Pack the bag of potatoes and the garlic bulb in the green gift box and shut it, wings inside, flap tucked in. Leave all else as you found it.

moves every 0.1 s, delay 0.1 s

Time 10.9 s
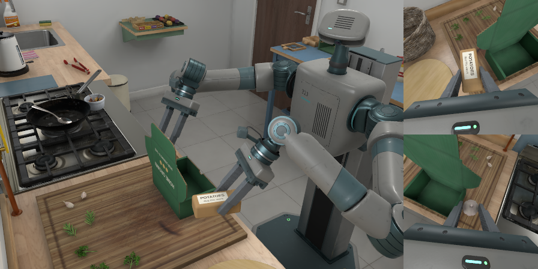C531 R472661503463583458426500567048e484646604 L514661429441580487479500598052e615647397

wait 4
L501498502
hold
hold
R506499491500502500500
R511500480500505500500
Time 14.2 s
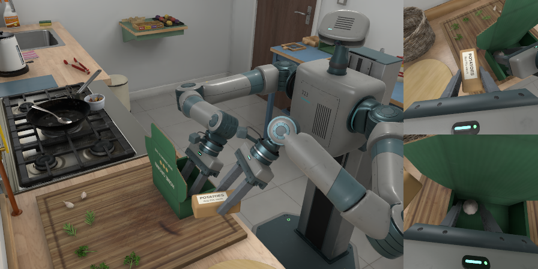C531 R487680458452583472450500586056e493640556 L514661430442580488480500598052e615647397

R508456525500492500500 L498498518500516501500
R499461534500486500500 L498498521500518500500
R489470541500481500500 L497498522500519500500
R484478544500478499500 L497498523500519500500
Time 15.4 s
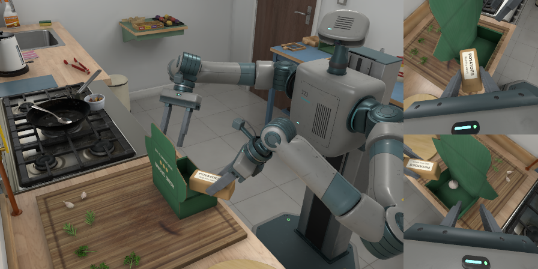C531 R477654496480584449407500537056e484633605 L512661450446580525542500591052e613650398

R494494518501490500500 L501498511500510500500
R498496508 L501499505
hold
hold
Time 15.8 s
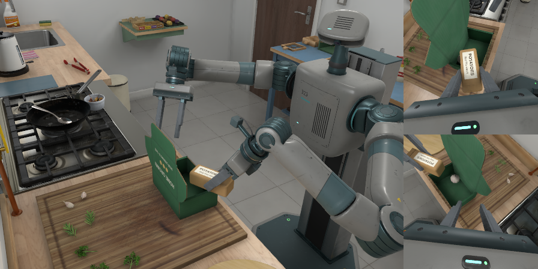C531 R475652503486584448403500526056e484634614 L512661453449580532552500585052e610651399

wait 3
R501500501
hold
hold
L494499508500502500500
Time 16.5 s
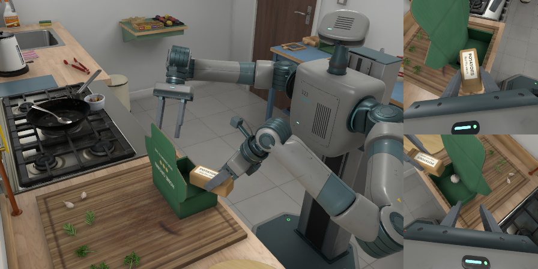C531 R475652503486584448403500526056e484634614 L512661453449580531552500585052e610651399

R501499501 L485499516500504500500
L473500527500507500500
L465501535500509501500
L459503541500510501500
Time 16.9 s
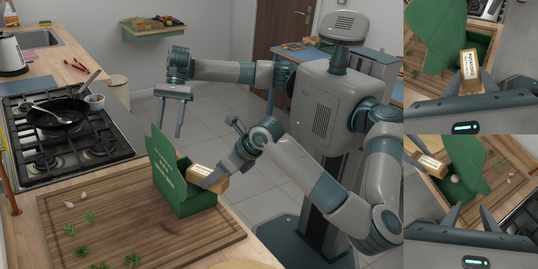C531 R475652503486584448403500526056e484634614 L507661458451580534556499583052e605651401

L459505541500510501500
L465516533500508501500
L475526521500505501500
L486534510
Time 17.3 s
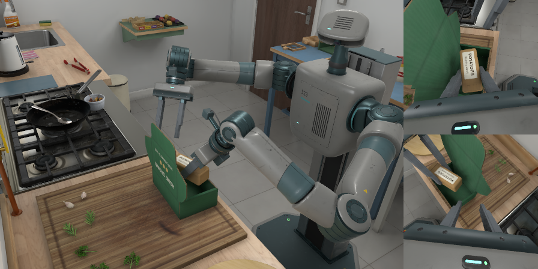C531 R474652503486584448403500526056e484634614 L493663471455580539565500576052e589651411

L493533503
L498529500
L499525500
R501499501 L501522500
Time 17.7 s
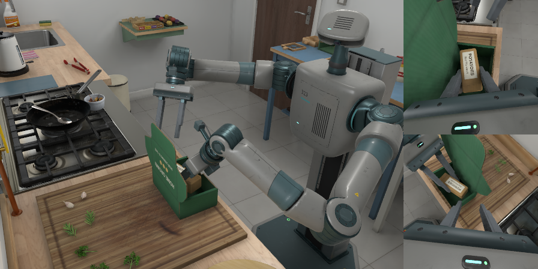C531 R475652503486584448403500526056e484634614 L489675474455580540567500575052e588658413

L501518500
L501512499
L501506500500500500510
L501501500500500500509
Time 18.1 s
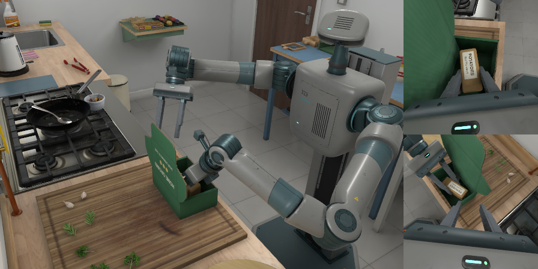C531 R475652503486584448403500526056e484634614 L489683474455580540567500575052e589662413

L501499500
hold
L501497500
L503489498
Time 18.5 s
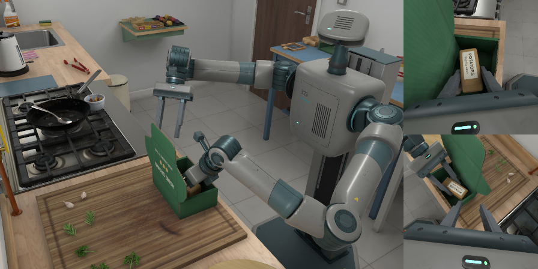C531 R475652503486584448403500526056e484634614 L488683474455580540567500575061e589662413

R501498500500499500474 L506478496
R498497501500495500500 L509465492
R494495502500489500500 L512456487500501500469
R491493503501484500500 L515454477499503499500
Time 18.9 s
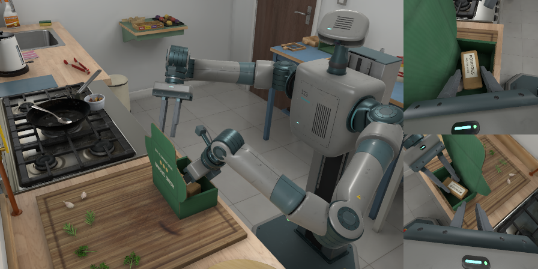C531 R474652503489584447402500521030e484634614 L491673471455580540567500575047e590656411

R488492504501481500500 L518458466498506498500
R488492504501479501500 L520463456498508498500
R487492504501478501500 L522468450497509498500
R487492504501478501500 L523470447497510498500
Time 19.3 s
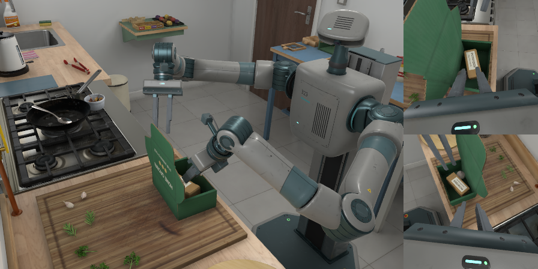C531 R470650504500585447400500500030e484634613 L496661460459581542572500570030e592649408

R487491504501479501500 L523470447497510497500
R486491503502479501500 L522470447497511497500
R485492500502479501500 L518471448497510497500
R481492493502479500500 L504475455497510497500
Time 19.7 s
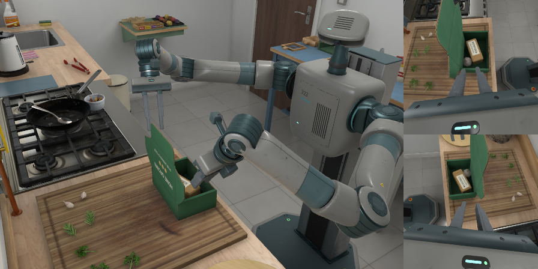C531 R464647505514586451404500471030e484631606 L504650439468584543581500559030e597638404

R478492485501480500500 L488480465497509498500e475465515
R479493481501484500500 L477487479497508498500e471463520
R483494483501488501500 L476492488497505499500
R491496490 L484495495
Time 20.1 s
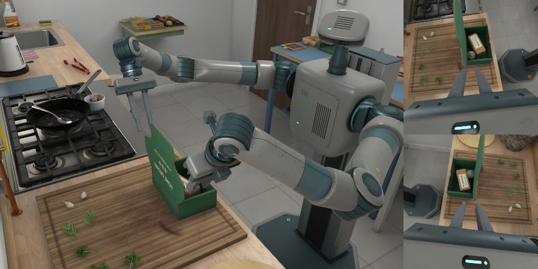C531 R457645501524586456412501453030e484627595 L499645429474586545586499551030e592629408

R497497496 L494497499498501500500
hold
hold
L500500501
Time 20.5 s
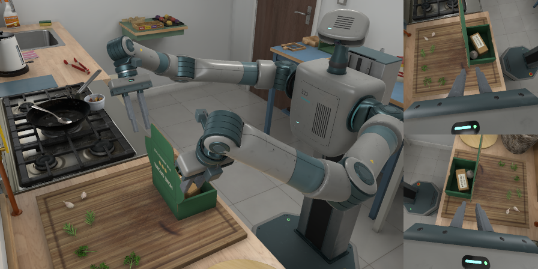C531 R455644499525587457413500450030e485624589 L496644428475587544587500550030e588625411

R501501500 L499501501
R503506496500501500500 L495507503500501500500
R506513492499502500500 L491513505500502500500
R508520489 L490520508
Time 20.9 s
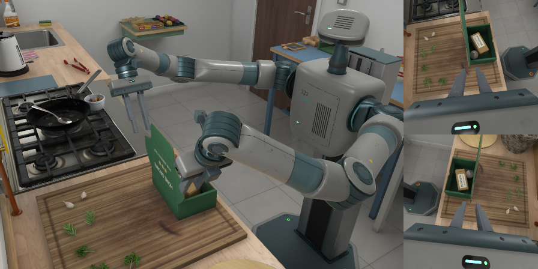C531 R456646497525587457413500451030e484625589 L494646429476587544587500549030e586625412

R508523489 L491523510
R507521490500501500500 L493522511
R507518491 L495519511
R506511494 L498511508
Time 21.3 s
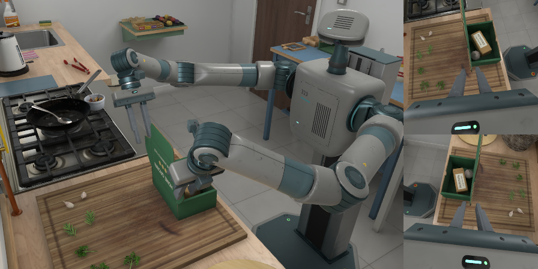C531 R458653494524587456412500452030e484630589 L491653432476587544587500548030e585629412

hold
hold
R501498501500500500470 L501499501500500501470
hold
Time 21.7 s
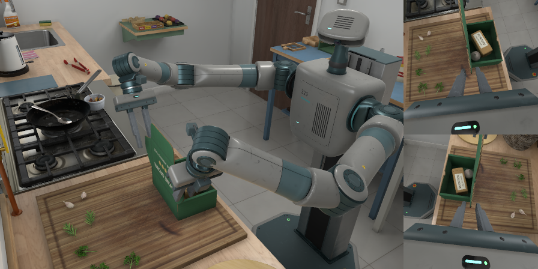C531 R459655493524587456412500452030e484632589 L491655433476587544587500548025e585631412

R501499500
R501499500
R501499500500501500500 L501499501500499500500
R504499501500506500500 L503499502500494500500
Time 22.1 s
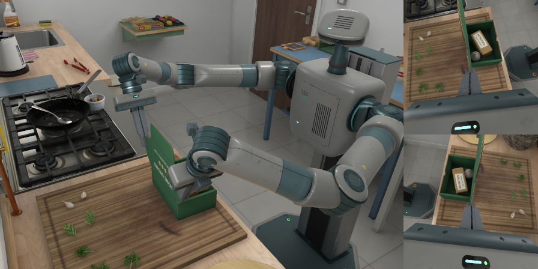C531 R458655493524587456412500452002e484631588 L491655433476587544588500548002e585631412

R506499502500512500500 L505499504500488500500
R509499503500518501500 L507499505500482501500
R510499503500521500500 L508499507500479500500
R511499503500523500500 L508499508500478500500
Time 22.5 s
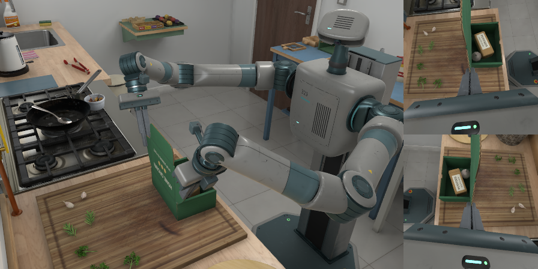C531 R460655493517587453406500466002e484633593 L492655434469587540579500561002e589633409

R511499502500523500500 L508499508500477500500
R512499502500523500500 L507499509500477500500
R512498501500523499500 L507499509500477500500
R512498500500523499500 L506499510500477499500
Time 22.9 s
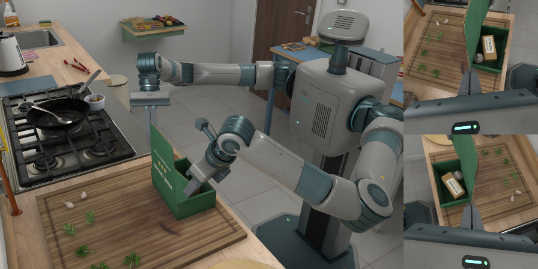C531 R464655494501586450400499497002e483634602 L495655437458586528557501582002e598635404

R511498499501523499500 L506499510500477499500
R511499499500523499500 L505499510500477500500
R511499498500523500500 L504499510500477500500
R511499498500523500500 L503499511500477500500
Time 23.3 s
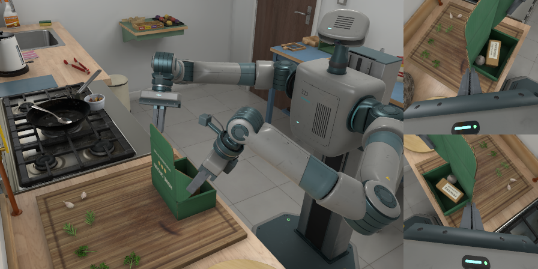C531 R467655494489586451402500521002e483633604 L496655439453586517535500594002e600635403

R511498497500523500500 L503499511500477500500
R510498496500523499500e501488486 L502499511500477500500
R510498495500523499500e500489482 L502499511500477500500
R510499495501523499500 L500499511500477500500
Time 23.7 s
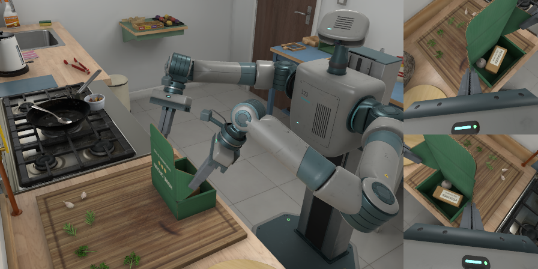C531 R470655493476586456412500548002e483631601 L497655443450586504507500600002e599634403

R509498494501523499500 L500498511500477500500
R509500494500523500500 L499499510500477500500
R508499493500523500500 L498499510500477500500
R508499493500523500500 L498499510500477500500
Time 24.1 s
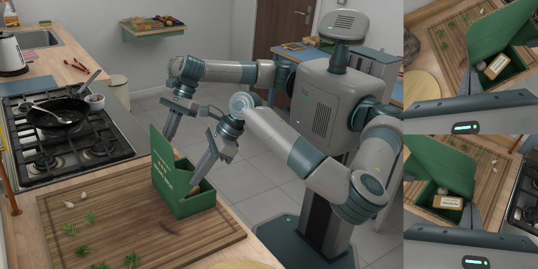C531 R473655491464586464429500570002e484627594 L497655446451587490479500598002e594631406

R508500493499523501500 L498499511499477502500
R509502495496520505500 L501502510497480506500
R511505498494516510500 L503505510495484511500
R511508501491509514500 L506508509492490516500
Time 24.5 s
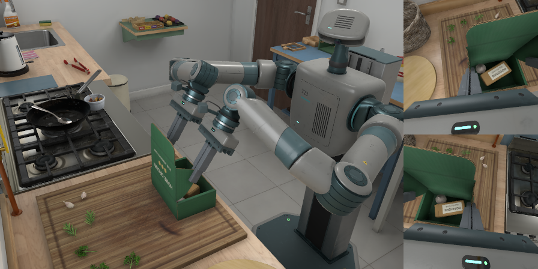C531 R476656488451583473452500588002e485625584 L497656450451583473452500588002e586629412

R511510504490504517500 L509510507490495518500
R510511505489501519500 L509511506489499520500
R509512505489500520500e499509507 L509512505489500520500
R508513504489500520500e499504506 L508514505489500520500
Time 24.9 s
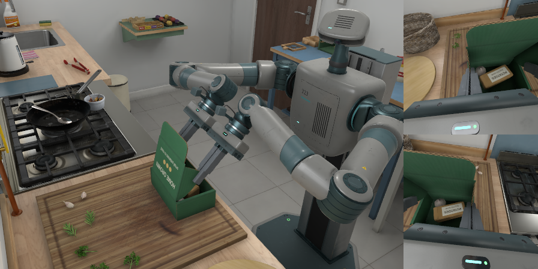C531 R478659489435568466455501589002e485629585 L499659452437568463449499586002e588634410

R508513504490500519500e500497502 L508514504489500519500e509519494
R507512504491500517500e501497498 L507513504490500517500e506511497
R506510503492500514500e501492495 L505510504492500514500e504507496
R504505502495500509500 L504506503495500509500e501505500
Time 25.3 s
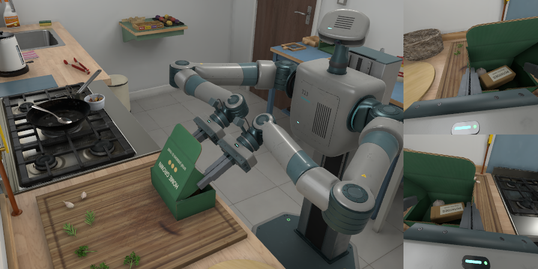C531 R481664490421546459455502589002e484630587 L501664453423547456449498586002e591641408

L502503502497500504514
hold
hold
hold
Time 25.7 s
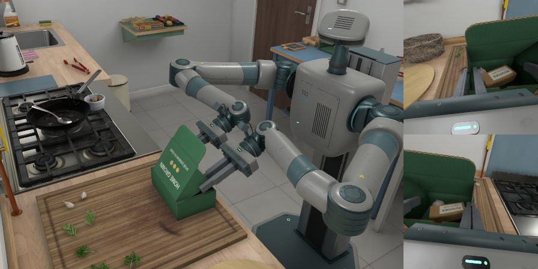C531 R481665491419541458455502589002e485628586 L501666453421541454449498586016e591642408

L503498501
L510494504e502489497
Re500500500 L519488508500501500534e503478497
Re500499500 L526480510500504499500e510471493
L529475510499509497500
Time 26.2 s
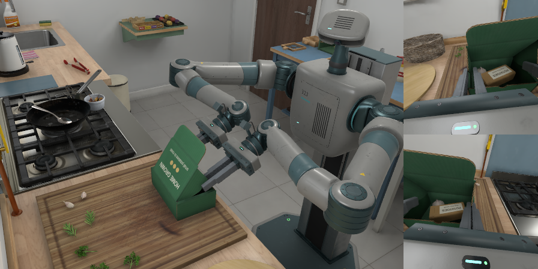C531 R481665491419541458455502589002e485628586 L504664454421541455450498586017e591638408

L523473506498514494500
L515473502497518493500
L508474498497521492500
L507475498497522492500
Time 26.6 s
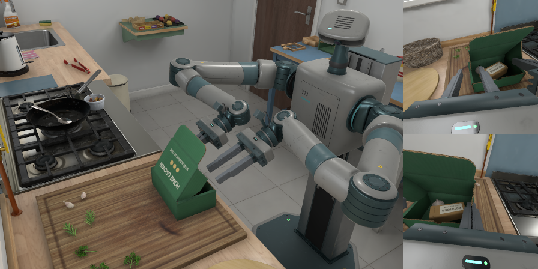C531 R481665491419541458455502589002e485627586 L512656457417544465462503593050e600629403

L507475498498522492500e553479481
L506475499498522492500
L504475500498522492500
L501476502497523492500
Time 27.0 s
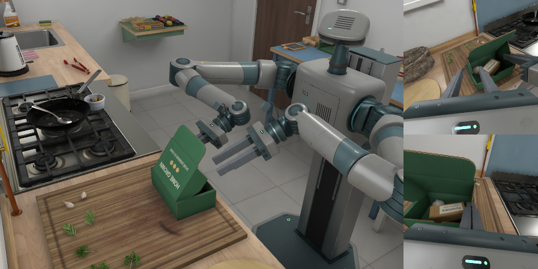C531 R481665491419541458455502589002e485627586 L514648456416552485488508599050e618621396

L496477504497523492500
L492478506497522492500
L486479510497522492500
L482480513497522492500
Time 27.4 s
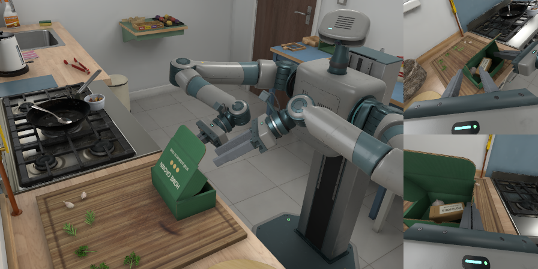C531 R481665491419541458455502589002e485627586 L513640456420560506515512598050e626616394

L478481515497522493500e476487509
L476482516497522493500
L475483517497522492500
L475482517497522492500
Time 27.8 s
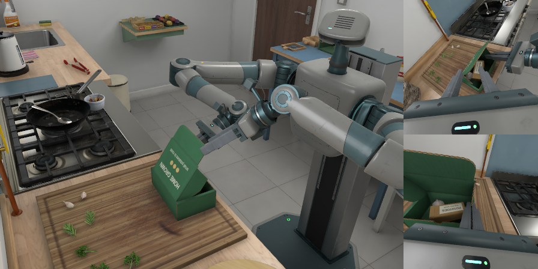C531 R481665491419541458455502589002e485627586 L505633461431568525544512589050e616610398

L475482517497522492500
L475483517497522493500
L473488519497522493500
L472495521497522493500
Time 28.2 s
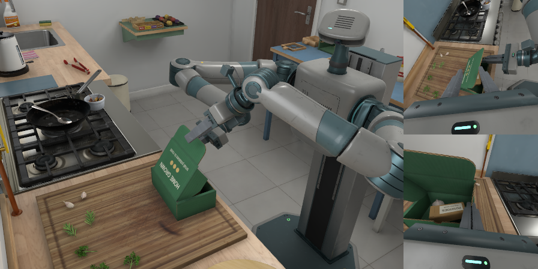C531 R481665491419541458455502589002e485627586 L497628466445575538565509576050e604608404

L470506524497521493500
L470515524497518494500
L474519522497514495500
L480516517498511497500
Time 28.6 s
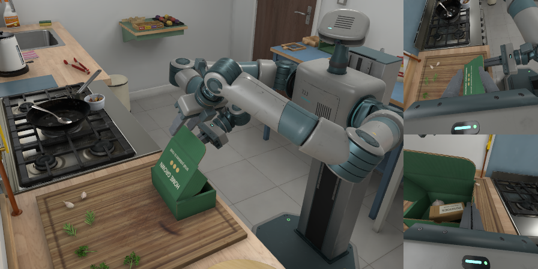C531 R481665491419541458454502589002e485627586 L485629474464580548584504555050e582608419

L489509510
L496504505
R501499500 L500500501500500500500
hold
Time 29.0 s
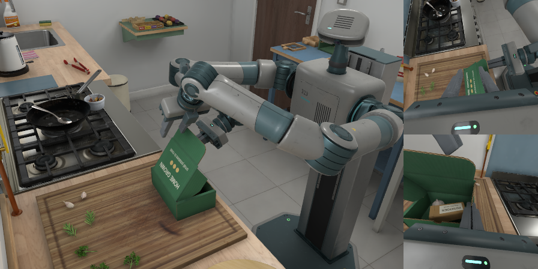C531 R481665491419541458454502589002e485627585 L481633478470582549588503548050e578609423

L501499500
L503500502
L508504504
L515508507
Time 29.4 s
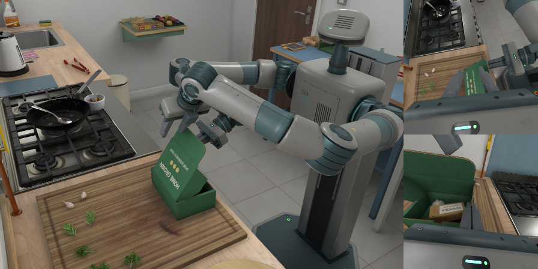C531 R481665491419541458455502589002e485627585 L481633478470582549588503548050e578609423

L519514509
L520518510
L516523509
L512527507
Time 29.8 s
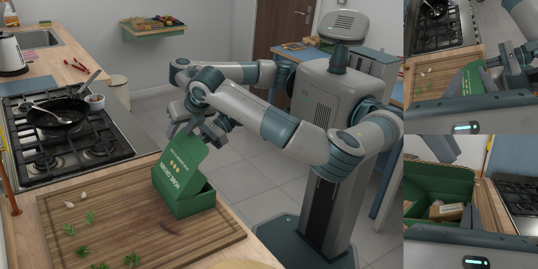C531 R481665491419540458454502589002e485627585 L486637480469582549587504549049e581611419

L506528503
L501526500
L497522498
L494518497
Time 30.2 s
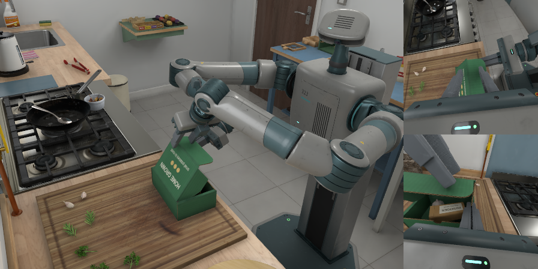C531 R482666491419540457454502589002e485627585 L488646481469581549587503549049e583617416

L495513497
L498506499
L502498502
L506491504
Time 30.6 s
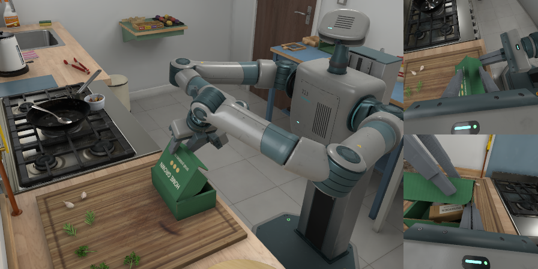C531 R481665491419541458454502589002e485627586 L487650481470581550587503548050e582619416

L507484504
R501499501500500500514 L507481504e501487502
L504484503
hold
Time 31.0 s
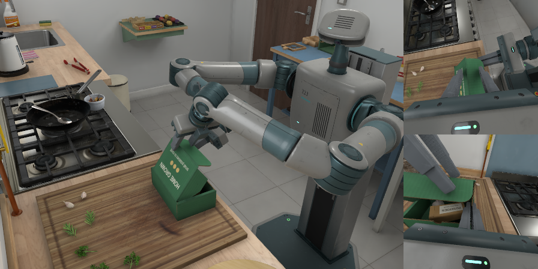C531 R481665491419541458454502589016e485627586 L489645482470582549587503548050e583615416

hold
R502498501
R509494505e501494498
R518489511e501488498
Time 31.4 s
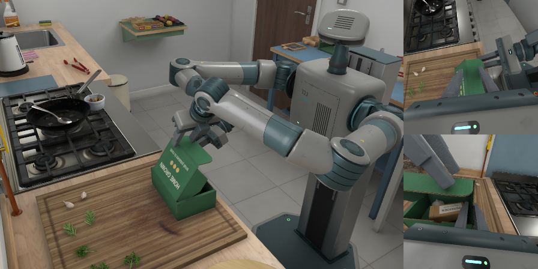C531 R481665491419541458454502589016e485627586 L489644482470582549587503548050e583615416

R525484519501498500500e502484502
R526483524502494500500e500484516
R512487525504488499500
R495494523506483498500
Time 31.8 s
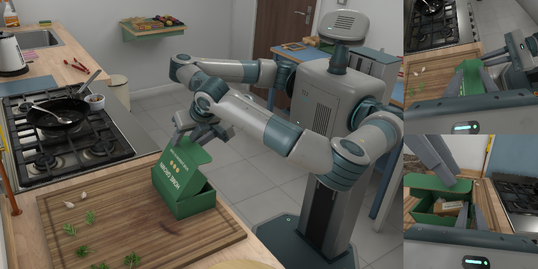C531 R488661496420541456452501588016e485622587 L489644482470582549588503548050e583615416

R482499522507480497500
R478501520507478497500 L501500501
R477502517507477498500e511500586
R477502512507477498500e514498574
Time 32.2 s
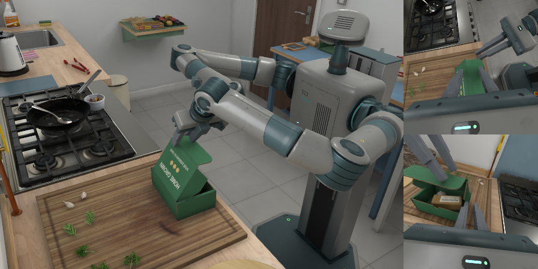C531 R485660503433548444434496575016e485620612 L489644482470582549587503548050e583615416

R476503505507477498500e514498558
R476504499507477497500e513495540
R475505492507477497500
R475505488507477497500
